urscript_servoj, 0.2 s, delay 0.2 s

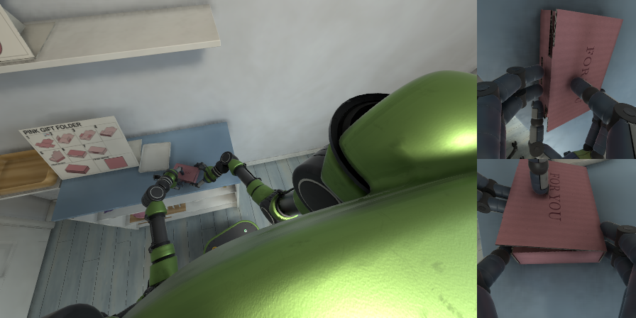R joints -5 1 73 66 -82 6, 511 0 21, 57 64 -53, 76 -65 3, 86, tips 0 -50 146, 12 53 146, -12 53 147. L joints -9 -7 96 48 -42 123, 520 68 49, 28 -26 -92, 68 -63 38, 29, tips 0 24 146, 12 -22 146, -12 -22 146. Torso joints 706. Base. Camera 88 -33 892, 40 -23 -89, -51 -86 0
servoj([-0.0923, 0.0091, 1.2765, 1.1571, -1.4235, 0.1057]) # right
rq_move(81) # right
set_thumb([0.000, -0.050, 0.146]) # right
set_index([0.012, 0.053, 0.146]) # right
set_middle([-0.012, 0.053, 0.147]) # right
servoj([-0.1513, -0.1270, 1.6835, 0.8369, -0.7354, 2.1486]) # left
rq_move(197) # left
set_thumb([0.000, 0.024, 0.146]) # left
set_index([0.012, -0.022, 0.146]) # left
set_middle([-0.012, -0.022, 0.146]) # left
set_torso([0.706])
set_base([0.000, 0.000, 0.0000])

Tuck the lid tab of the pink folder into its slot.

servoj([-0.0921, 0.0119, 1.2691, 1.1568, -1.4248, 0.1028]) # right
rq_move(111) # right
set_thumb([0.000, -0.030, 0.145]) # right
set_index([0.012, 0.037, 0.146]) # right
set_middle([-0.012, 0.030, 0.146]) # right
servoj([-0.1011, -0.1804, 1.6811, 1.0703, -0.6954, 1.9210]) # left
rq_move(201) # left
set_thumb([0.000, 0.021, 0.145]) # left
set_index([0.012, -0.023, 0.146]) # left
set_middle([-0.012, -0.023, 0.147]) # left
set_base([0.000, 0.000, 0.0003])
